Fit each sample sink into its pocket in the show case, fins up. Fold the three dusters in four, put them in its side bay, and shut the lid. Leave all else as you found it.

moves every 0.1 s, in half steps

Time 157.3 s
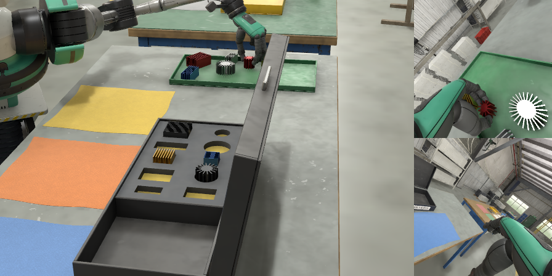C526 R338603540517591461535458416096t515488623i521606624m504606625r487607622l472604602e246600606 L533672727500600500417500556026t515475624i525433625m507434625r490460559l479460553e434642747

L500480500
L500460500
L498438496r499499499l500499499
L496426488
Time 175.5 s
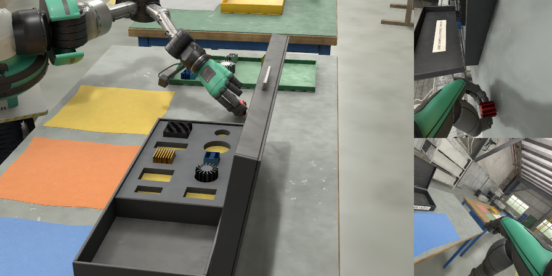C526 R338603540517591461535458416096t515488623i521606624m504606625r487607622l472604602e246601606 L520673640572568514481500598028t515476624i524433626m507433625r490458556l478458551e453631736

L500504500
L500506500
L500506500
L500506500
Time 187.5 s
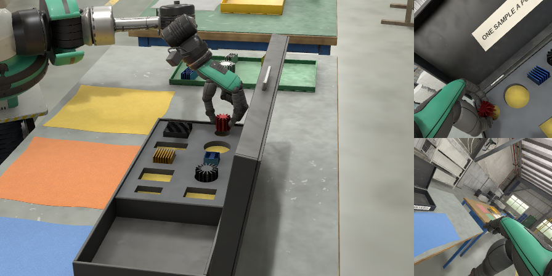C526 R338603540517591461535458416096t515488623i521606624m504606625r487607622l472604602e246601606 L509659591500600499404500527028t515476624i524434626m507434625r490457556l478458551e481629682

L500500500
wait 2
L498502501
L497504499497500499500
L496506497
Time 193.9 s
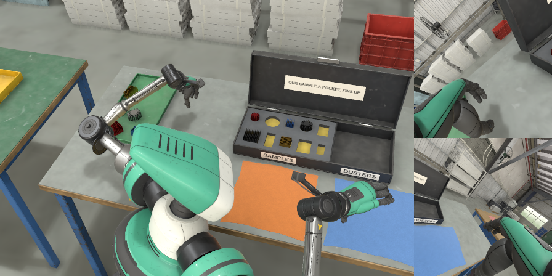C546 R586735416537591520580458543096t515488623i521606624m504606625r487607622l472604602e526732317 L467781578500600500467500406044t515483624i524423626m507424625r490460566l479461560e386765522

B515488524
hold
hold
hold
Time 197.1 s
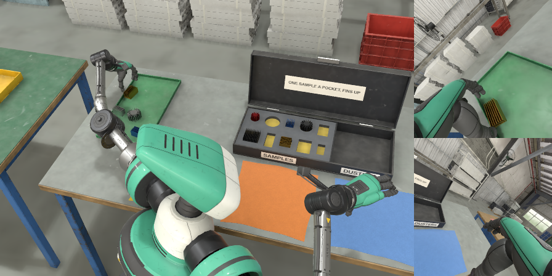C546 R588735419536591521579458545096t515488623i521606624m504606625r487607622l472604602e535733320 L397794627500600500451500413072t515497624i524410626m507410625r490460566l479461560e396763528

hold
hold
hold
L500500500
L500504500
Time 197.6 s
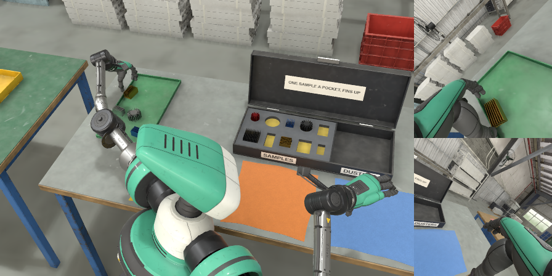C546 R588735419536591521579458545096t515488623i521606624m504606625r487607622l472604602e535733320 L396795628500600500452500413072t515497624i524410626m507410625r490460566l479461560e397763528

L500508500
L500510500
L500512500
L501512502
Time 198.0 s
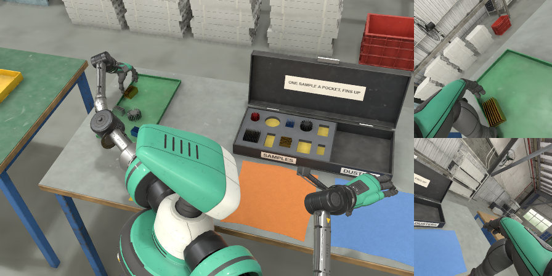C546 R588735419536591521579458545096t515488623i521606624m504606625r487607622l472604602e535733320 L396797628500600500452500412072t515497624i524410626m507410625r490460566l479461560e396764528

L503510501
L502510499
L500510500
L500510500
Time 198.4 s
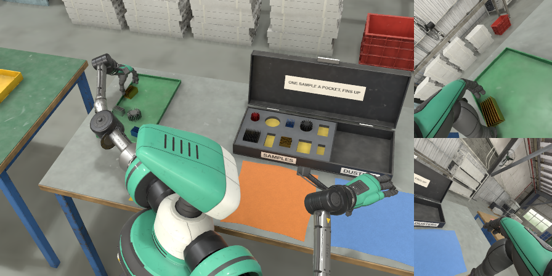C546 R588735419536591521579458545096t515488623i521606624m504606625r487607622l472604602e535733320 L397800628500600500452500412072t515497624i524410626m507410625r490460566l479461560e396764527

L500510500
L500512500
L500512500
L500510500
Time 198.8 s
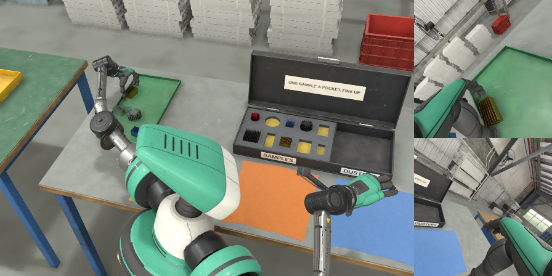C546 R588735419536591521579458545096t515488623i521606624m504606625r487607622l472604602e535733320 L397803628500600500452500412072t515497624i524410626m507410625r490460566l479461560e395765527

L499510498
L499508498
L498506501
hold
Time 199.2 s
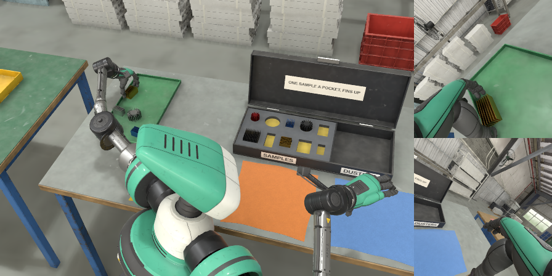C546 R588734419536591521579458545096t515488623i521606624m504606625r487607622l472604602e535733320 L396804628500600500452500412072t515497624i524410626m507410625r490460566l479461560e395765527

hold
hold
Lt500495500i500503500m500505500
Li500504500
Lt500495500m500505500
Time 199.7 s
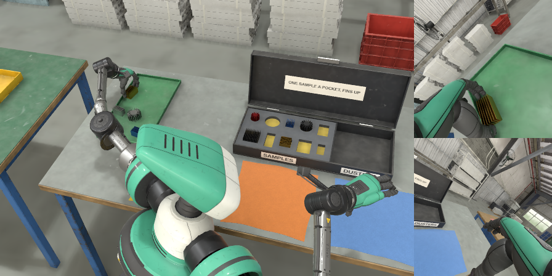C546 R588735419536591521579458545096t515488623i521606624m504606625r487607622l472604602e535733320 L397804628500600500452500412064t515492624i524413626m507414625r490460566l479461560e395765527

Lt500496500i500504500m500505500
Lt500496500i500504500m500505500
Lt500496500i500504500m500505500
Lt500501500i500504500m499500500
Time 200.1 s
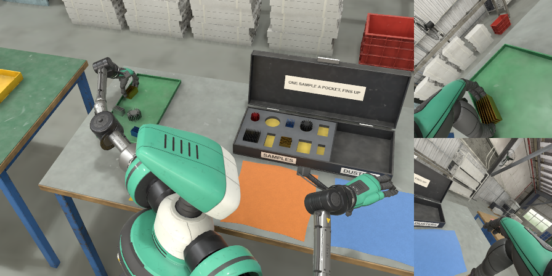C546 R588735419536591521579458545096t515488623i521606624m504606625r487607622l472604602e535733320 L397804628500600500452500412057t516490625i524417626m507419625r490460566l479461560e395765527

Li500505500
Li500505500
Lt500497500i500501500m500501500
Lt500489499i499502499m500505499r500500499l500500499
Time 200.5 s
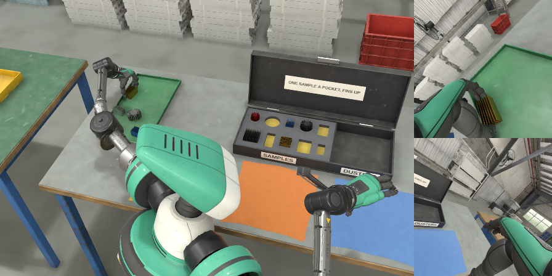C546 R588735419536591521579458545096t515488623i521606624m504606625r487607622l472604602e535733320 L396804628500600500452500412056t515491624i524420626m506419625r490460566l479461560e395765527

Lt501481498i499506499m500508498r500500497l501500497
Lt501480498i499509499m500509498
Lt501480498i499511499m500510499r500500497l501499497
Lr500500497
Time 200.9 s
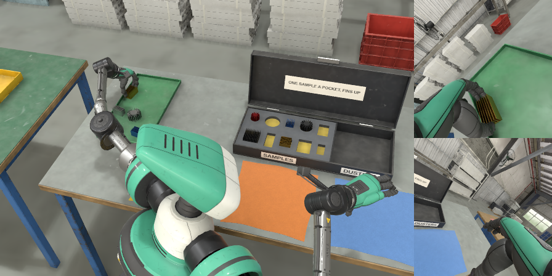C546 R588735419536591521579458545096t515488623i521606624m504606625r487607622l472604602e535733320 L396804628500600500452500412053t515488624i523420625m506420625r491460562l479461556e395765527

Lm500511498l500500498
Lm500510498r500500497l500500498
L500492500
L502474499t501480497r500499497l500499498
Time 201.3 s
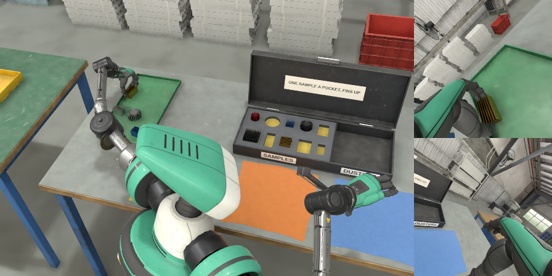C546 R588735419536591521579458545096t515488623i521606624m504606625r487607622l472604602e535733320 L397803628500600500452500412053t515488625i523420625m506420625r491460559l479460554e395765527

L503452498
L507430496
L515426490r499499499l500499499
L533440478e485502488
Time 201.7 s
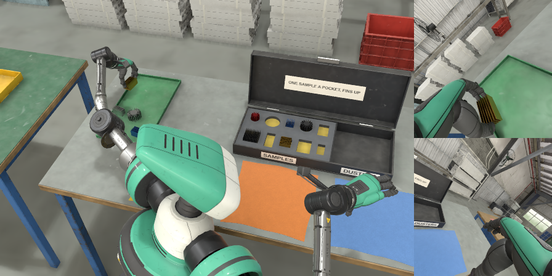C546 R588735419536591521579458545096t515488623i521606624m504606625r487607622l472604602e535733320 L399789627500600500452500412053t516488625i523420625m506420625r490459557l479459552e396763528

L551460464e467512472
L566478454500498500500r500499499l500499499e459516463
L576488448
L579492445499498498500
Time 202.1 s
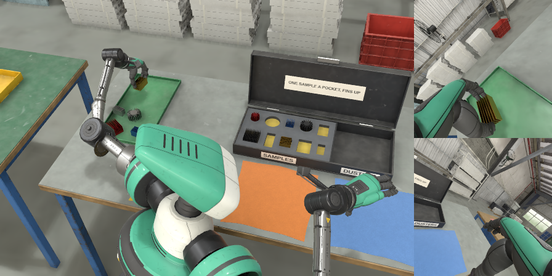C546 R588734419536591521579458545096t515488623i521606624m504606625r487607622l472604602e534732319 L413784617499600501453500412053t516488625i523420625m506420625r490458556l478458551e388766520

L581492444
L580492447499498498500
L580492447
L580492447499498498500e492506488
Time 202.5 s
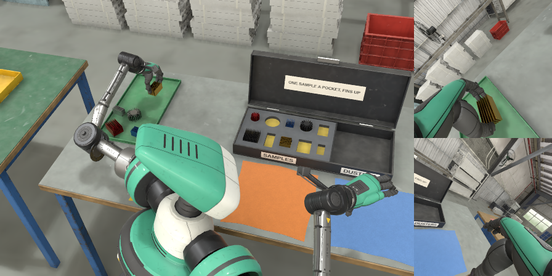C546 R588735419536591521579458545096t515488623i521606624m504606625r487607622l472604602e534732319 L431783605500600501454501411053t516488625i523420625m506420625r490458556l478458551e384766515

L579490445e498504497
L579490445e501500502
L580488447499498498500e503496505
L578492448e507494510
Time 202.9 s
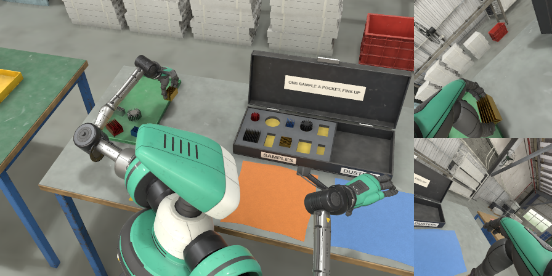C546 R588735419536591521579458545096t515488623i521606624m504606625r487607622l472604602e534732319 L448781593500600501456501410053t516488625i523420625m506420625r490458556l478458551e383766514

L578492448498498501500e514496517
L581490451500498500500
L584494454500498500500
L585494458499498498500
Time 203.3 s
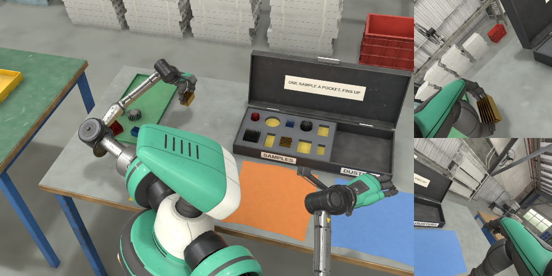C546 R588735419536591521579458545096t515488623i521606624m504606625r487607622l472604602e535733320 L465780583500600501457500410053t516488625i523420625m506420625r490458556l478458551e387765519

L587496461499496498500
L588496463
L588496463500498500500
L588498463500496500500
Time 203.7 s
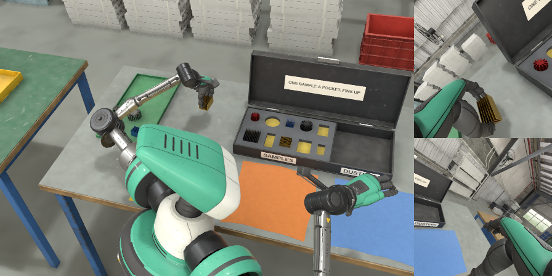C546 R588735419536591521579458545096t515488623i521606624m504606625r487607622l472604602e535733320 L484779574500600500459500409053t516488625i523420625m506420625r490458556l478458551e396762528

L588496463500496500500
L587498464500496500500
L587498464
L588496463500498500500
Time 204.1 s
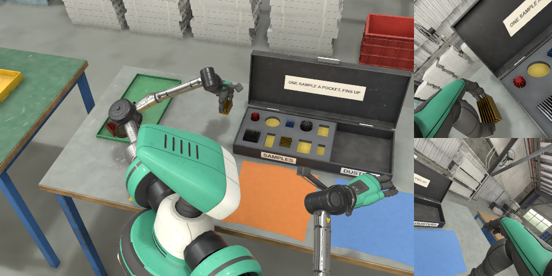C546 R588735419536591521579458545096t515488623i521606624m504606625r487607622l472604602e535733320 L503779567500600500462500408053t516488625i523420625m506420625r490458556l478458551e412761537

L588496463500496500500e584488533
L589498465500496500500
L589496468
L589502472500498500500
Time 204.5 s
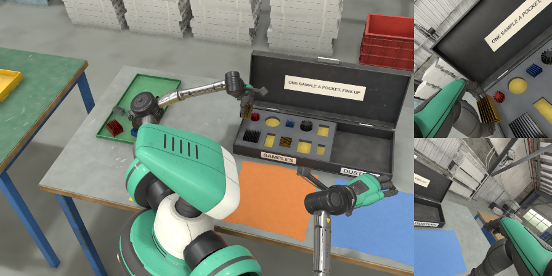C546 R588735419536591521579458545096t515488623i521606624m504606625r487607622l472604602e534732319 L523778559500600500464500407053t516488625i523420625m506420625r490458556l478458551e431758543

L593502477
L593502481500496500500
L592500483
L593500484502498499500e589488486
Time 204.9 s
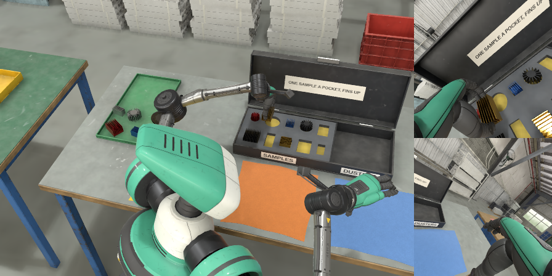C546 R588735419536591521579458545096t515488623i521606624m504606625r487607622l472604602e534732319 L543779555499600499466499406053t516488625i523420625m506420625r490458556l478458551e452757543

L593502484502498499500e588486480
L593500484e590486474
L594502486502498499500
L594502486502498499500
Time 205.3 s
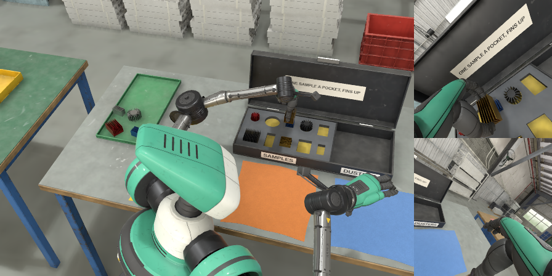C546 R588735419536591521579458545096t515488623i521606624m504606625r487607622l472604602e534732319 L563780552499600500468499405053t516488625i523420625m506420625r490458556l478458551e471755537

L593502484
L593500484501498497500
L591500485
L590504488502498499500
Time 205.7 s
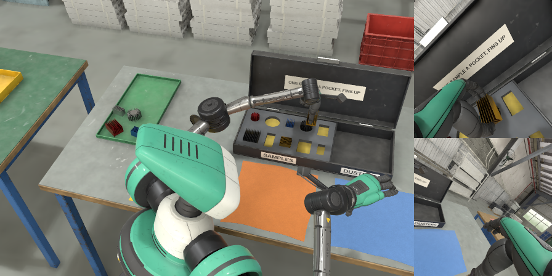C546 R588735419536591521579458545096t515488623i521606624m504606625r487607622l472604602e534732319 L584781548499600499469499405053t516488625i523420625m506420625r490458556l478458551e491753524

L577514490502498499500
L548532492t500480497i500510499r500499500
L521544498
L505542504
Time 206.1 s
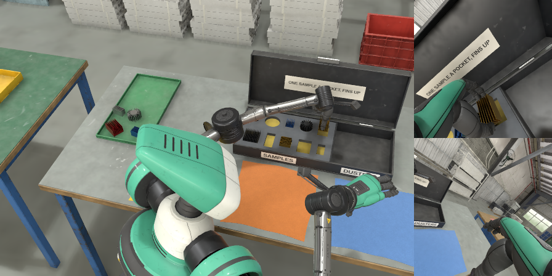C546 R588735419536591521579458545096t515488623i521606624m504606625r487607622l472604602e535732319 L593788547499600499470499405053t515488624i524420625m506420625r490457556l478458551e502754512

L501530504
L498514501
L499502498
hold
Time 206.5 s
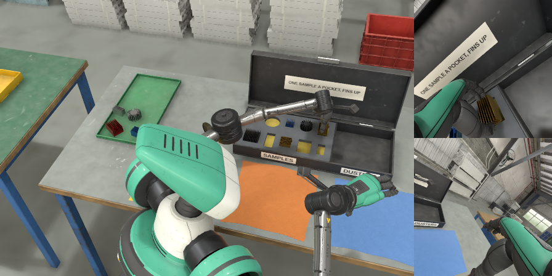C546 R588735419536591521579458545096t515488623i521606624m504606625r487607622l472604602e534732319 L593791547499600500470499405053t515488624i524420625m506420625r490457556l478458551e501756513

hold
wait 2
L502502499501498502500
L503504501
L503504501501500502500
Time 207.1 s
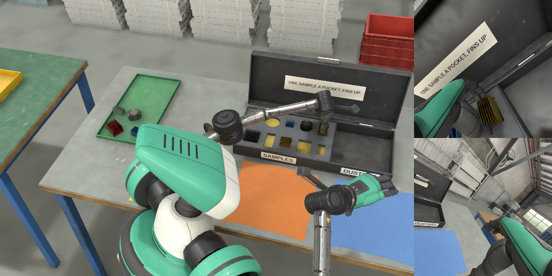C546 R588735419536591521579458545096t515488623i521606624m504606625r487607622l472604602e534732319 L593792547499600500470500405053t515488624i524420625m506420625r490457556l478458551e502756512

L501504502
L500504500
L499504498
L499504498t502480497m499511497
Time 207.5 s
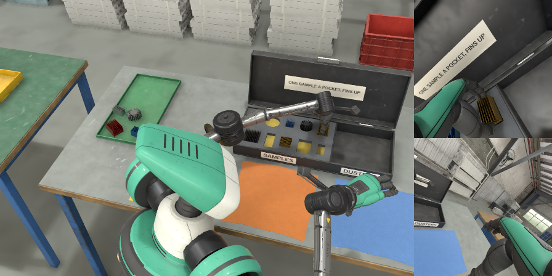C546 R588735419536591521579458545096t515488623i521606624m504606625r487607622l472604602e534732319 L593793547498600500470500405053t515488624i524420625m506420625r490457556l478458551e502757512

L500506500
L500506500
L500506500
L500506500
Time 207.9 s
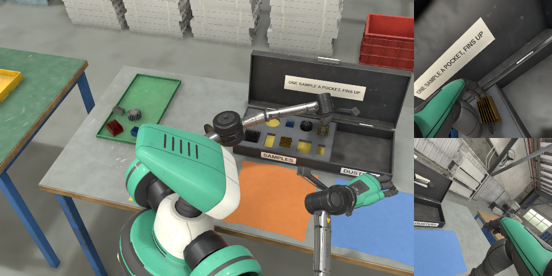C546 R588735419536591521579458545096t515488623i521606624m504606625r487607622l472604602e534732319 L593794547498600500470500405053t516488625i524420625m505421625r490457556l478458551e502758512

L498506501
L500506500
L500506500
hold
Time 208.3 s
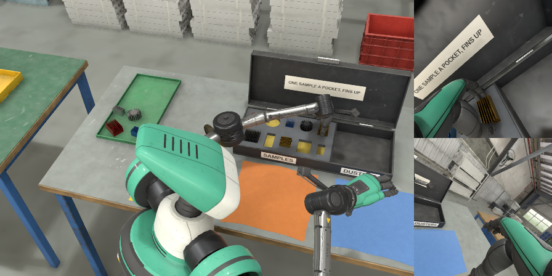C546 R588735419536591521579458545096t515488623i521606624m504606625r487607622l472604602e534732319 L593796547498600500470500405053t516488625i524420625m505421625r490457556l478458551e502758512

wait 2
Lt500488499i500506500m500506499
Lt500498500i500501500m500501500
Lt500501500i500499500m500499500
L499500498t500501500i500498500m500499500
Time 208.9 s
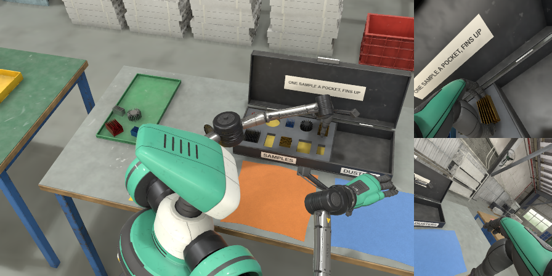C546 R588735419536591521579458545096t515488623i521606624m504606625r487607622l472604602e534732319 L593796547498600500470500405056t516490625i524419626m506419625r490457556l478458551e502758512

Lt500501500i500498500m500498500
Lt500502500i500498500m500498500
Lt500504500i500495500m500495500r500501502l500501502
Lt500503500r500503504
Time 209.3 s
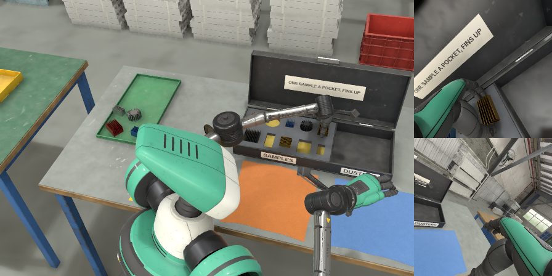C546 R588735419536591521579458545096t515488623i521606624m504606625r487607622l472604602e534732319 L593796547498600500470500405061t516492625i524416626m506416625r490457557l478458551e502759512

Lt500501500r500502506l501502505
Lm501499500l500501503
Ll501502503
Lr500500502l501502503
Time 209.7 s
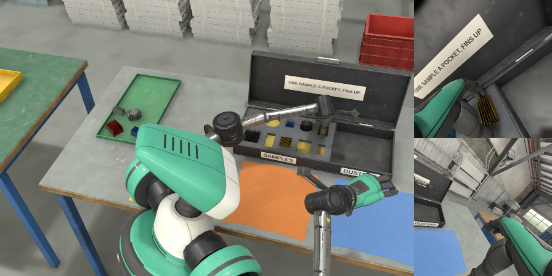C546 R588735419536591521579458545096t515488623i521606624m504606625r487607622l472604602e534732319 L593796547498600500470500405065t515493625i524413626m506414625r490459562l478460556e502759512

Lr500500502l501501503
Lr500500502
Lr500500502
L498490501t500496500i500504500m500504500l500500501
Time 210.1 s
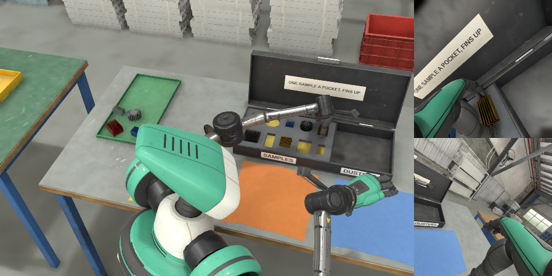C546 R588735419536591521579458545096t515488623i521606624m504606625r487607622l472604602e534732319 L593796547498600500470500405065t515493625i524413626m507414625r490460565l479461559e502759512

L500472500t500490500i500509500m500510500
L496454501t500489500i500511500m500512500
L484440501t499490500i500505500m500505500e489466509
L466442506t499497500i500505500m500504500e471470536
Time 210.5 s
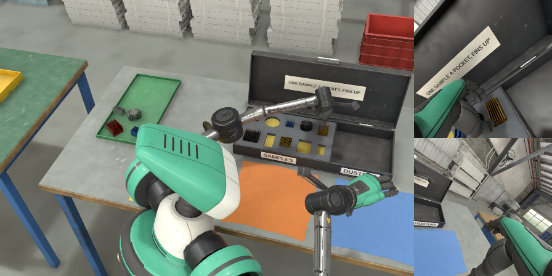C546 R588734419536591521579458545096t515488623i521606624m504606625r487607622l472604602e534732319 L591786547498600500470500405043t515481625i524423626m506424625r490460566l479461559e501754512

L439462509t500497500e438488570
L417484512498502501500t500498499i499504499m500503499
L406492514498504501500t500499500i500501500m500501500
L403494514
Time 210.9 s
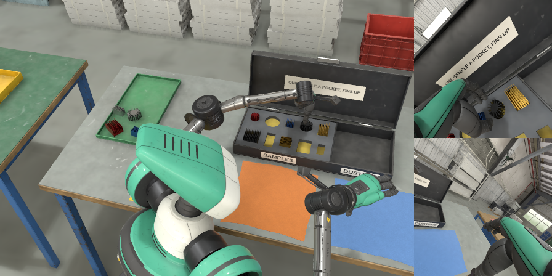C546 R588735419536591521579458545096t515488623i521606624m504606625r487607622l472604602e535732319 L574782550498600501469500405038t515480624i524427625m506427625r490460566l479461559e486754529

L405494512497502499500
L405494512497504499500
L403496514
L403494514498502501500e410504531
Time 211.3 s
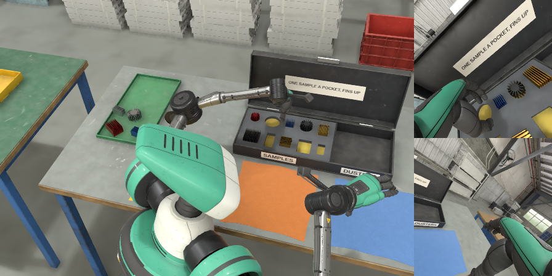C546 R588735419536591521579458545096t515488623i521606624m504606625r487607622l472604602e534733319 L553781553499600500467500406038t515480625i524427626m506427625r490460566l479461559e466757539

L405494512498504501500e410502524
L405492512e408504517
L405494512498502501500e404506511
L406494514500502500500
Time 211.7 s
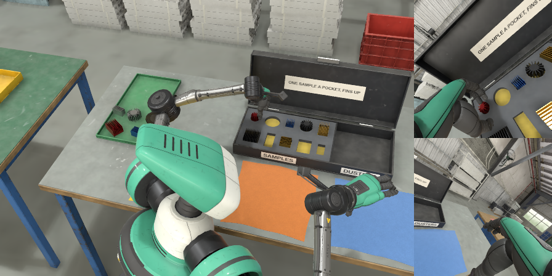C546 R588734419536591521579458545096t515488623i521606624m504606625r487607622l472604602e535733319 L533780556500600500465500406038t515480625i524427626m506427625r490460566l479461559e446757543

L406494517500504500500
L406496517498504501500
L405498520498504501500
L407500523498504501500
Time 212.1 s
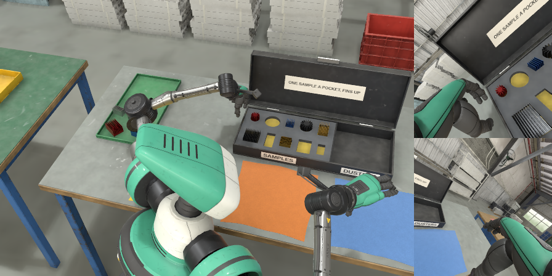C546 R588735419536591521579458545096t515488623i521606624m504606625r487607622l472604602e534732319 L512779560500600500462500408038t515480625i524427626m506427625r490460566l479461559e425759542

L408500525498504501500
L408500525498504501500
L408500525500504500500
L408500525500504500500e419512453
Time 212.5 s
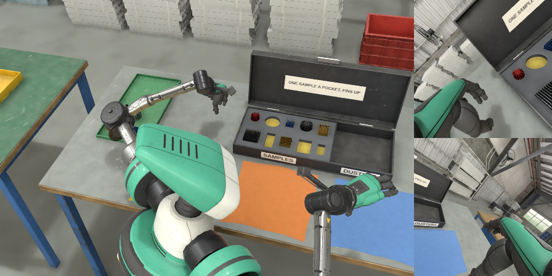C546 R588735419536591521579458545096t515488623i521606624m504606625r487607622l472604602e534732319 L493780565500600500459500409038t515480625i524427626m506427625r490460566l479461559e405760534

L407500526500504500500e425516449
L408502525498504501500
L408502525498504501500
L408500525500504500500
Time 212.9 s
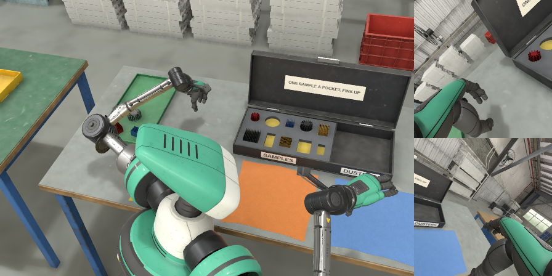C546 R588734419536591521579458545096t515488623i521606624m504606625r487607622l472604602e534732319 L473780571500600500456499410038t515480625i524427626m506427625r490460566l479461559e390763522

L407500526500504500500
L408502525500504500500e460520447
L408504525500504500500
L408506525
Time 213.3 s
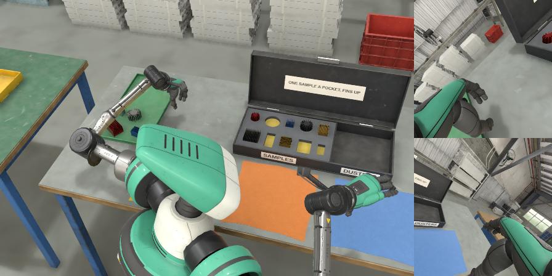C546 R588735419536591521579458545096t515488623i521606624m504606625r487607622l472604602e535733320 L453781576500600500454500411038t515480625i524427626m506427625r490460566l479461559e381767510

L410506526500502500500
L410508526500504500500e480516463
L408510527e487520470
L410510526498502501500
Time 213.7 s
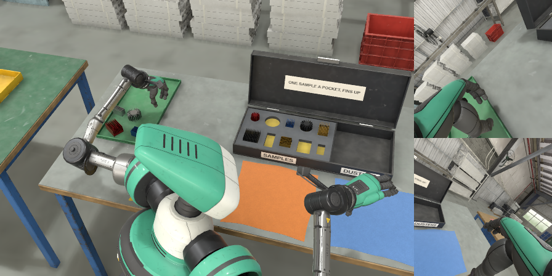C546 R588735419536591521579458545096t515488623i521606624m504606625r487607622l472604602e534732319 L433783582500600500452500412038t515480625i524427626m506427625r490460566l479461559e376771502

L410512526499502503500
L412508527501502502500
L410510526500502500500
L410508526500504500500
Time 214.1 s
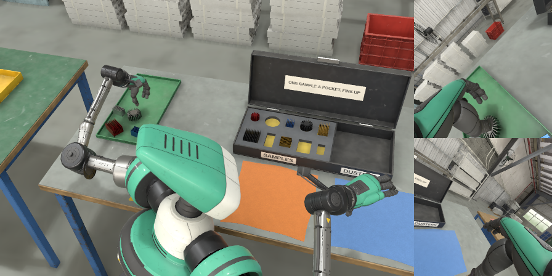C546 R588734419536591521579458545096t515488623i521606624m504606625r487607622l472604602e535733320 L414785588500600499450499413038t515480625i524427626m506427625r490460566l479461559e375772498

L410510526
L410510526500502500500e504506509
L410510526500502500500
L418512525
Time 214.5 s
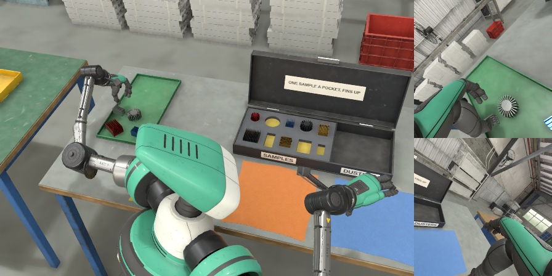C546 R588734419536591521579458545096t515488623i521606624m504606625r487607622l472604602e534732319 L394787594500600499448500414038t515480625i524427626m506427625r490460566l479461559e375773499

L436520519501502502500
L457526512
L480530506
L494526502
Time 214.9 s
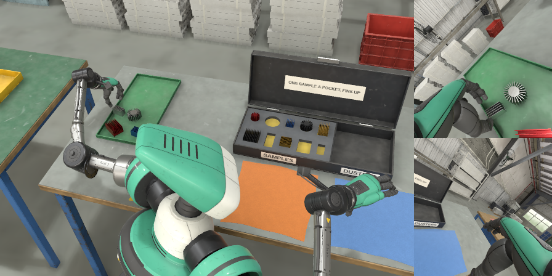C546 R588735419536591521579458545096t515488623i521606624m504606625r487607622l472604602e535732319 L386793596500600500448500415038t515480625i524427626m506427625r490460566l479461559e376773500

L500514500
hold
hold
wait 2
L500502500
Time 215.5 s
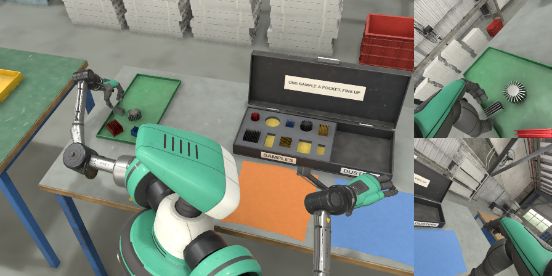C546 R588735419536591521579458545096t515488623i521606624m504606625r487607622l472604602e534732319 L386794596500600500448500415038t515480625i524427626m506427625r490460566l479461559e375774500

L501506502
L501508502
L502510503500502500500
L502510503
